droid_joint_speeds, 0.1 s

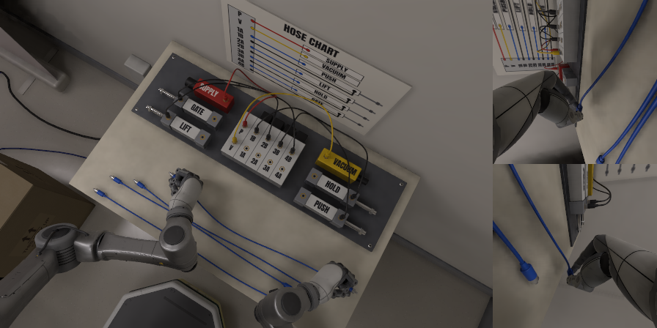R joints 27 47 -53 112 -12 -99 36, 593 -379 46, 6 -78 -63, 100 4 5, 0, tips 16 38 134, 17 61 136, 7 47 70, -11 45 62. L joints 31 19 -54 102 -27 -104 23, 607 172 46, 17 76 -63, -98 18 -4, 0, tips 16 -38 135, 18 -62 136, 7 -48 70, -11 -45 62. Torso joints 790. Base. Camera 529 -104 1087, 20 12 -97, 51 -86 0

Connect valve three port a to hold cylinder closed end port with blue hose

[0.11, -0.11, -0.01, -0.03, 0.02, -0.11, -0.06, 1.00, 0.000, 0.000, 0.000, 0.000, 0.000, 0.000, 0.000, 0.000, 0.000, 0.000, 0.000, 0.000, 0.04, 0.01, 0.07, -0.02, 0.00, -0.02, 0.01, 1.00, 0.000, 0.000, 0.000, 0.000, 0.000, 0.000, 0.000, 0.000, 0.000, 0.000, 0.000, 0.000, 0.002, 0.000, 0.000, 0.00]
